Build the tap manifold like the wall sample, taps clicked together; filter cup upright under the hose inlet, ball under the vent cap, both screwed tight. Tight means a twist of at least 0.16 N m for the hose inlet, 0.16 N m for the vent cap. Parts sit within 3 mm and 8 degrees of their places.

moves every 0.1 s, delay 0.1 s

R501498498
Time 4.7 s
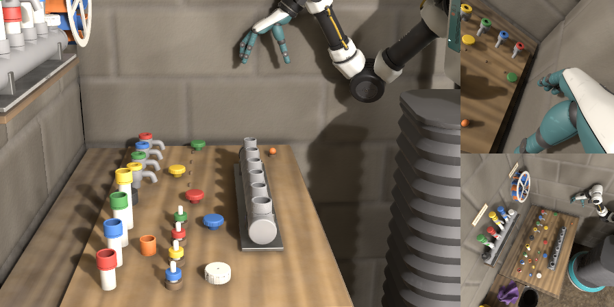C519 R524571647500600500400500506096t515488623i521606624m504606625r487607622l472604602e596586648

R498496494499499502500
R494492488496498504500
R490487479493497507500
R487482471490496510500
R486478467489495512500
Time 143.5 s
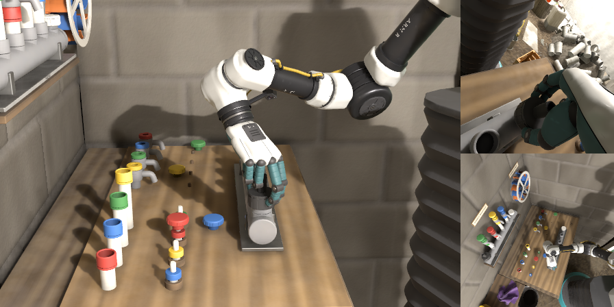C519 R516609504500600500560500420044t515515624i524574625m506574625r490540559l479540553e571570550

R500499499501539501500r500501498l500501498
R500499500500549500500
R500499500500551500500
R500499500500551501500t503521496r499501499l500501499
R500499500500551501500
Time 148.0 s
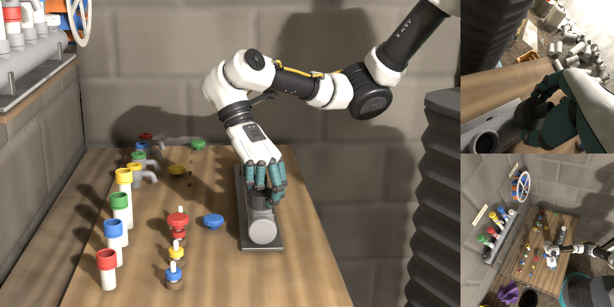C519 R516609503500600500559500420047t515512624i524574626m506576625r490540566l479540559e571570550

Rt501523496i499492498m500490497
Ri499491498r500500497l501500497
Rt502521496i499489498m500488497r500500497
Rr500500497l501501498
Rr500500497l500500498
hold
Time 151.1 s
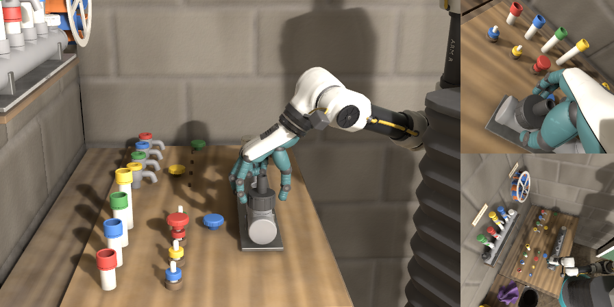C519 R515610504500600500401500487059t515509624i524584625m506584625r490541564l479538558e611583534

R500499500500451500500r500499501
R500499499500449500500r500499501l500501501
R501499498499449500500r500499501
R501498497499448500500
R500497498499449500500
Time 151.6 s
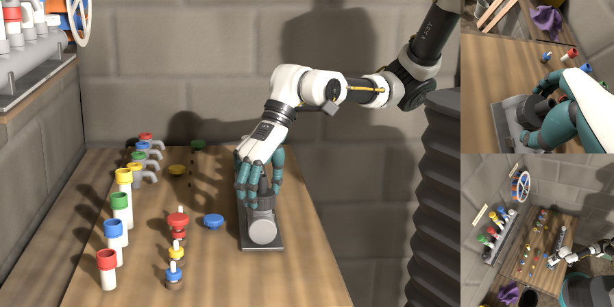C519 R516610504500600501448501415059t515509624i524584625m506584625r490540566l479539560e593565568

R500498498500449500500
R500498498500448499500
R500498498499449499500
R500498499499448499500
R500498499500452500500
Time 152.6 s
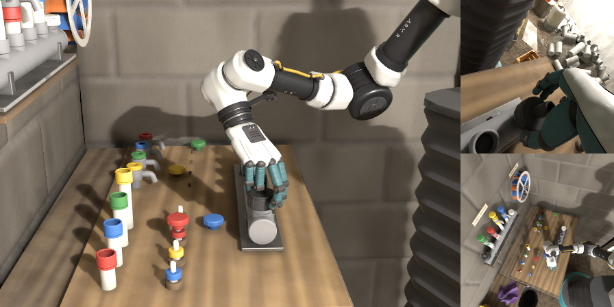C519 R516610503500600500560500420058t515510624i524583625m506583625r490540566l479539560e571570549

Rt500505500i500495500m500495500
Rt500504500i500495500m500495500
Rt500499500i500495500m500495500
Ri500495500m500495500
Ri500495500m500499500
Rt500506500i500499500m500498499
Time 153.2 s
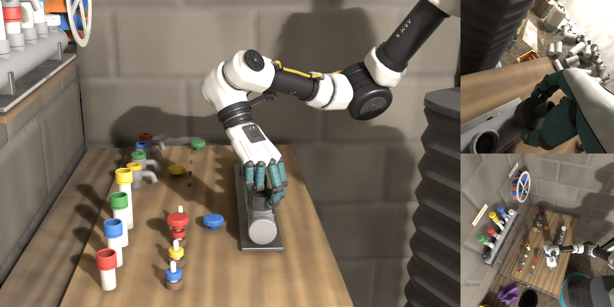C519 R516610503500600500560500420048t515512624i524575625m506575626r490540566l479539560e571570549

Rt501514498i499497499m500495498r500500498l500500498
Rt501522497i499493499m500491498r500500497
Rt501521496i499491498m500490497l501500497
Rt501521496i499489498m500488497r500500497
R501498499r500500497l501500498
Rr500500497l500500498
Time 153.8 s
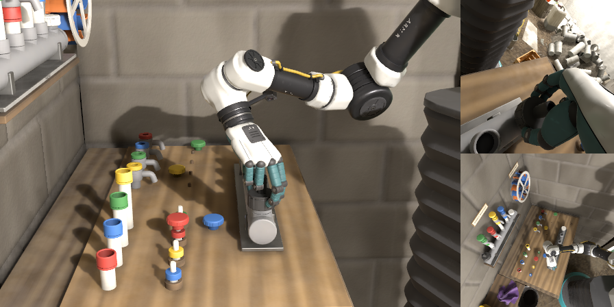C519 R516610503500600500560500420044t515515624i524574625m506575625r490540562l479539556e571570549

Rr500500497l500500498
R501498500500503501500
R500499500500520501500r500501497l500501498
R500499499501539500500
R500499500500549500500
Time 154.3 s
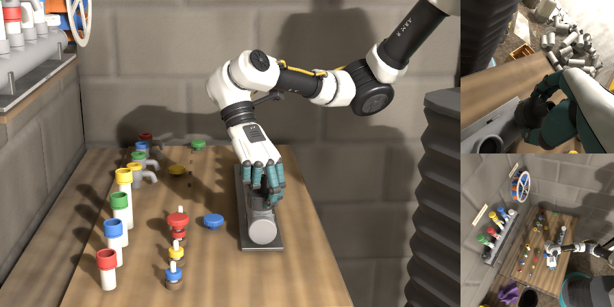C519 R516610503500600501536501407044t515515624i524574625m507575625r490541558l479540553e575567558

R500499500500551500500r499501498l500501498
R500499500500551500500
R500499500500552500500
R501499500501551501500t503520497r500502499
R501499500501551501500
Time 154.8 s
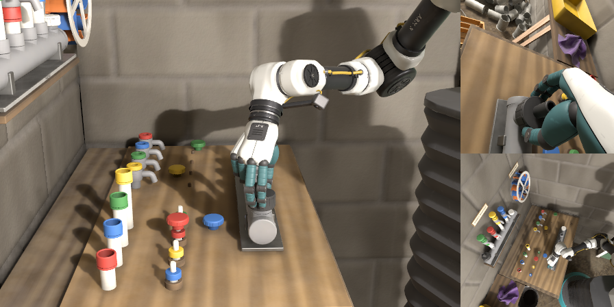C519 R515610503501600500449500414044t514516624i524574625m507576626r490542556l478541551e592565568

R501499500501552500500
R501499501501553500500
R501499501501552500500
R502499500501548500500t501515498i499491499m499490498
R502499500501532500500t500505499i500497499m500497499
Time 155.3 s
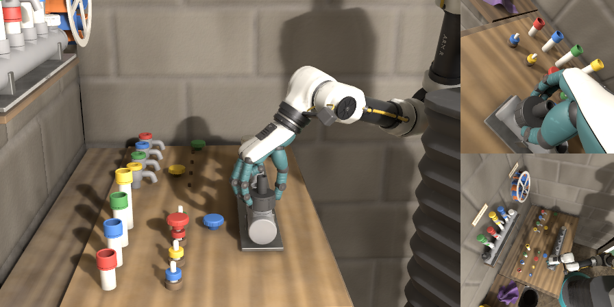C519 R515610504500600499401500486044t516516624i524575625m506576626r490543556l478541551e611583535

R502499500501513499500t499499500i500501500m500501500
R502499500501503499500t500496500i500503500m501503500
Rt500495500i499504500m500504500
Rt500494500i499508500m500507500r500498504l500500503
Rt500496500i499507500m500506499l500499503
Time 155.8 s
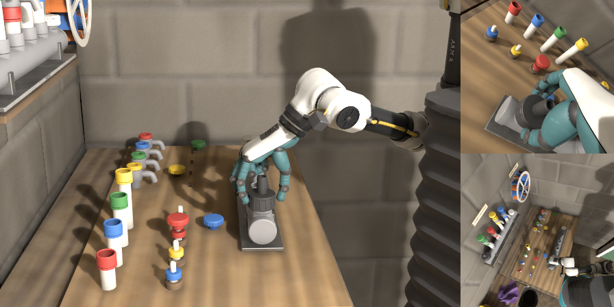C519 R515610504500600500400500497053t515512624i524580626m507581626r490543556l478541551e612584529

Rt500499500i500504500m500503499r500498507l501498506
Ri500500499
Ri500499500m500499500r500500504l500500503
R500498499500497500500i500499500r500500502l500500502
R500499499500480500500r500500502l500500502
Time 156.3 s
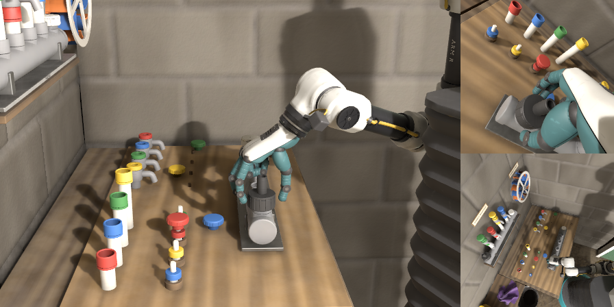C519 R516610504501600500400501496059t515510624i524584625m507584625r490541564l478540558e612584529

R500499499500461500500r500500502
R500499500500451500500
R500499499500448500500
R501499498500449500500
R501499498499449500500
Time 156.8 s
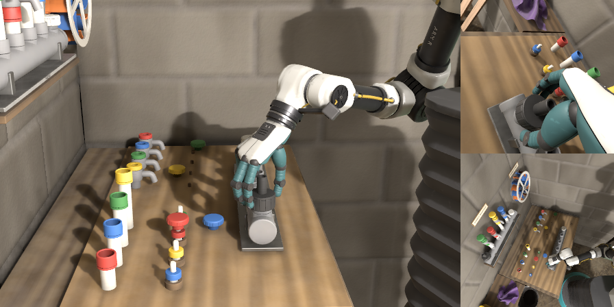C519 R516610504500600501433501426059t515510624i524584625m507584625r490541566l478539559e598570563

R500498498499449499500
R500498498499448499500
R500497498499448500500
R500498499499448500500
R500498499500448500500
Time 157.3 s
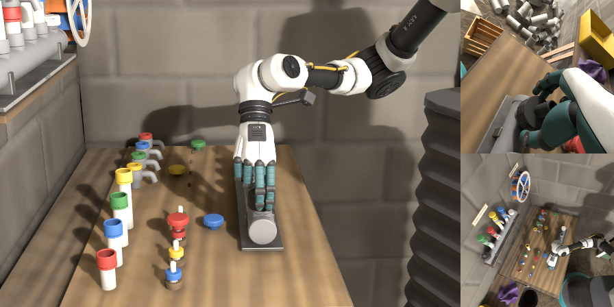C519 R516610504499600501518501402059t515510624i524584625m507584625r490541566l478539559e579565563

R500498498500452499500
R501498498500468499500
hold
R501498500
R501498500500500500500t500505500i500495500m500495500
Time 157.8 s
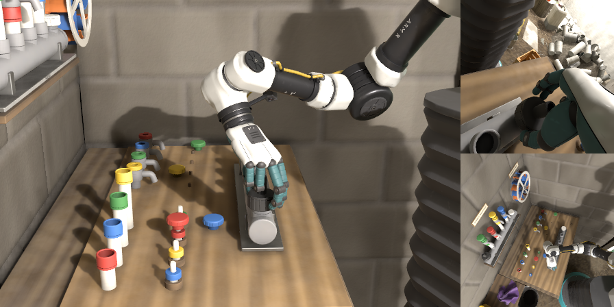C519 R516610504500600500560500420059t515510624i524584625m507584625r490541566l478539559e571570549

hold
Rt500505500i500495500m500495500
Rt500504500i500495500m500495500
Rt500499500i500495500m500495500
Ri500495500m500495500
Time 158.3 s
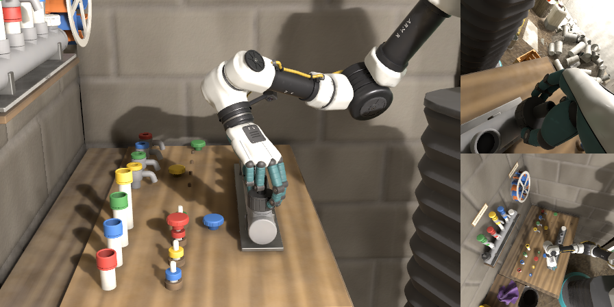C519 R516610504500600500560500420047t515513624i524575625m507576625r490541566l478539559e571570549

Ri500495500m499500500
Rt500501500i500499500m500499500
Rt500510499i500497499m500496499r500500499
Rt501518498i499494499m500492498r500500497l500500497
Rt501522496i499491498m500490497l501500497
Ri499491498r500500497
Rt501521496i499489498m499488497r500500497l501501498
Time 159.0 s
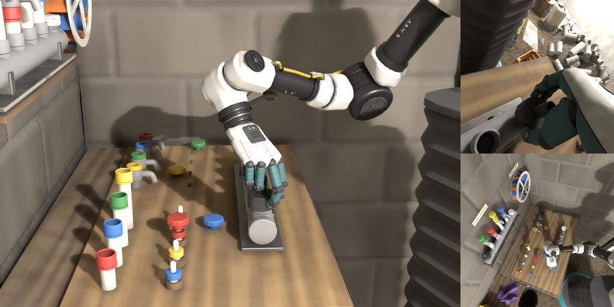C519 R516610504500600500560500420043t515515624i524573625m507575625r490541562l479540556e571570549

Rl501501498
Rr500500497l500500498
R500498499500503500500m500489497l500500498
R500499499500520500500r500501497l500500498
R500499499500539500500
R500499500500549501500r500501498l500501498
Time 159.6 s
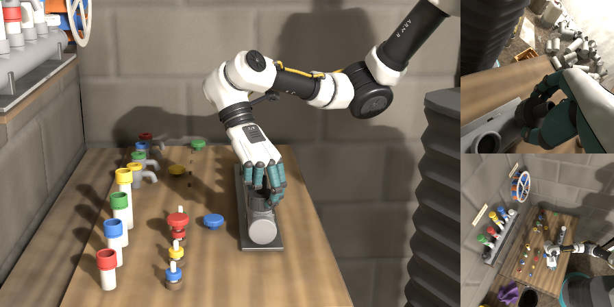C519 R516610503500600500544500410043t516515624i524573625m506574625r490541558l479540553e575567557

R500499500500552501500
R500499500500552500500r499501498
R500499500500552500500
R500499500500551500500
R500499500501551501500
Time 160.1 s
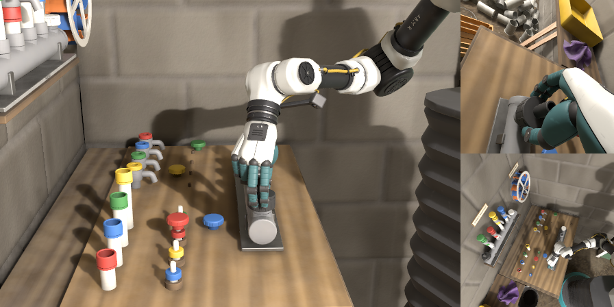C519 R515610503501600500457500410043t515516624i524574625m506575625r490542556l478541551e592565568

R500499500501552501500
R501499501501552500500
R501499501501552500500
R501499501501548500500t502515498i498491498m500490497r500501500
R502499501501532499500t500505499i499497499m500497499
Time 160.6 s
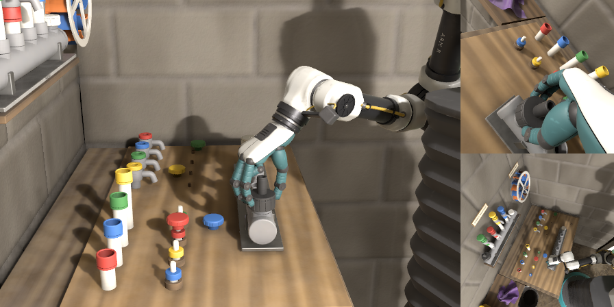C519 R515610503500600499403500478043t515516624i524574626m506576625r490542556l478541551e611583535

R502499501502514499500t499499500i500501500m500501500r500499500
Rt500496500i500502500m500503500r500499500
Rt500495500i500504500m500504500
Rt500493500i499509500m500507500r500500503l500499501
Rt500496500i499509500r500499504l500498505
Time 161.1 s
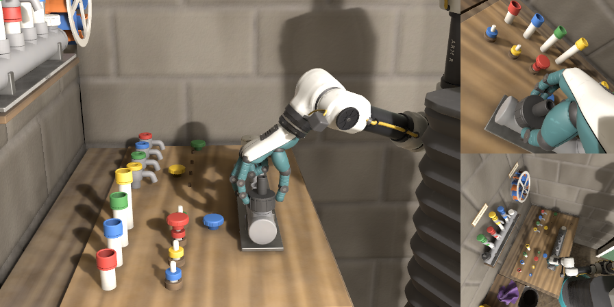C519 R515610504500600500400500497052t515512624i525579625m507580626r490542556l478541551e612584529

R500499498500500500500t500499500i499505500m500503500r500499507l500499504
Ri500500499
Ri500498500r500500504l501500502
R500498499500496500500r500500502
R500499499500480500500r500500502
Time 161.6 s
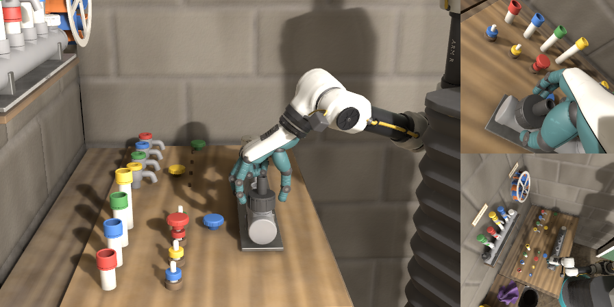C519 R515610504500600500400500498059t515510624i524584625m507584626r490540564l478540556e612584529

R500499499500461500500l500500502
R500499499500451500500
R501499499500448500500r500500501l500500502
R501499498500449500500
R501499498499449499500
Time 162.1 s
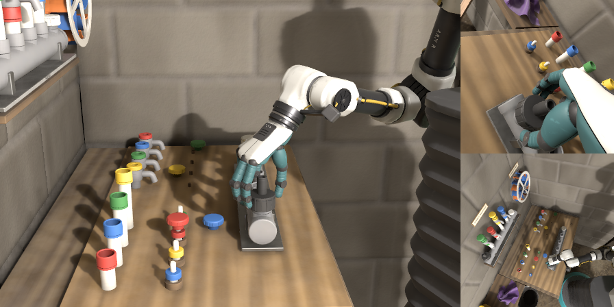C519 R516610504500600501427501432059t515510624i524584626m507584626r490540566l478539559e598570563

R500498497499449499500
R500498498499448500500
R500498498499448500500
R500498499499448500500
R500498499500448499500
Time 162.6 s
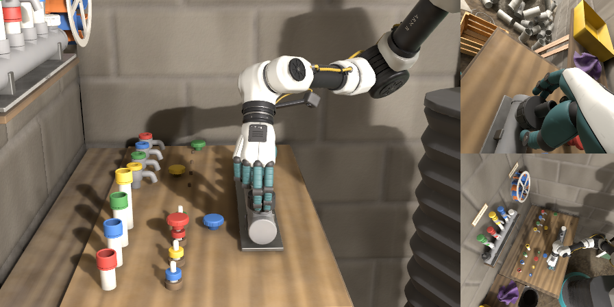C519 R516610504499600501508501400059t515510624i524584626m507584626r490540566l478539559e579565563

R500497499500452499500
R500497498500468499500
R501498498500487500500
R501499499500497500500
Rt500506500i500495500m500495500
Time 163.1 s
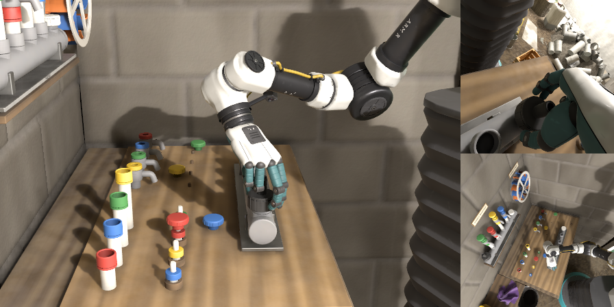C519 R516610503499600500559500420059t515510624i524584626m507584626r490540566l478539559e571570549

R501498500
Ri500495500m500495500
Rt500499500i500495500m500494500
Ri500495500m500494500
Ri500495500m500494500
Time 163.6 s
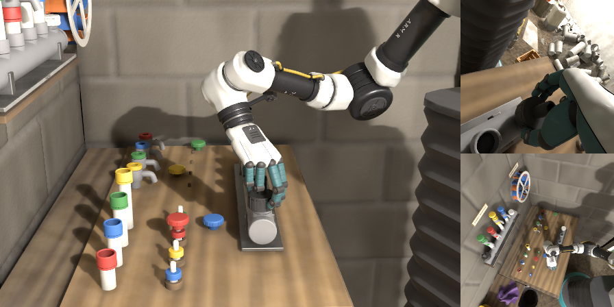C519 R516610504500600500560500420049t515513624i524577626m507577626r490540566l478539559e571570549

Ri500494500m500499500
Ri500494500
Rt500506500i500498499m500496499
Rt501514499i499495499m499492498r500500497l501500498
Rt501521497i499491498m499489497
Rt501521497i499490498r500500497l501500497
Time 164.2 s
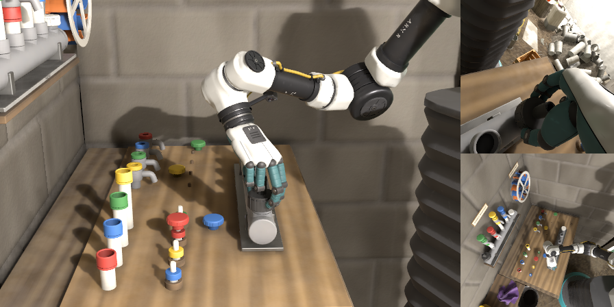C519 R516610504500600500560500420044t515514624i524573626m506574626r490540564l479539558e571570549

Rt501521496i499488497m500488496r500500497
Rr500500497l500500498
Rr500500497l500500498
Rr500500497l500500498
hold
R500498499500501500500t501525495i498487497m500486496r500501497l500501498
R500499499500508500500t501527495i498486497m499485496l500501498
R500499499500515500500t501528494i498485497m499485495
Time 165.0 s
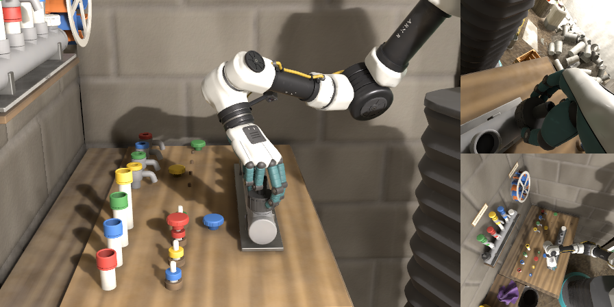C519 R516610503500600500558500419043t515515624i524572625m507574625r490541558l479540553e572570551

R500499500500518500500r500501499l500501499
R500499500500518500500l500501499
R500499499500517500500
R500499499500517500500t503528494r499501499
R500499500500517500500
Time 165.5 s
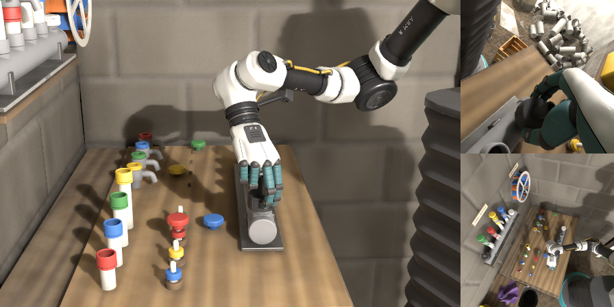C519 R516610503500600500534500406043t514515624i524572626m506574625r490542557l478542551e576567558

R500499500500517501500t503525495i499487497m500486496
R499499500500517501500t505528494i498486496m500484495r500501499
R500499500500517500500
R500499500500517500500
R500499500501517500500
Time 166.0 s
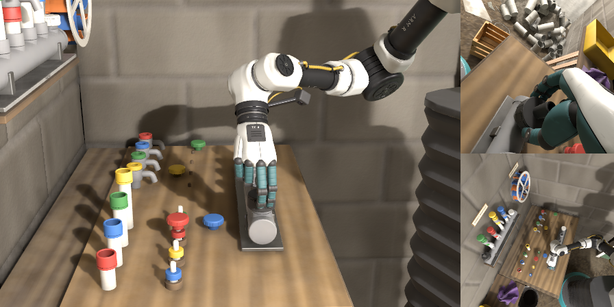C519 R516610503500600500502500400043t514515624i524572625m507574626r490543556l478542551e582563567

R500499500501517500500
R501499500500517500500
R501499501500517500500
R501499501501517500500
R501499500501517500500
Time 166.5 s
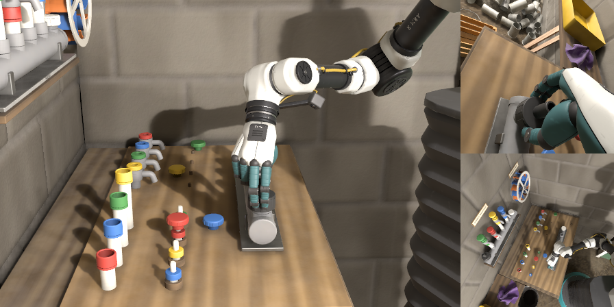C519 R515610503500600500472500404043t515515624i524573625m507574626r490543556l478542551e588562570

R501499500501517500500
R501499501500517500500
R501499501500517500500
R501499501501517500500
R501499501501517500500
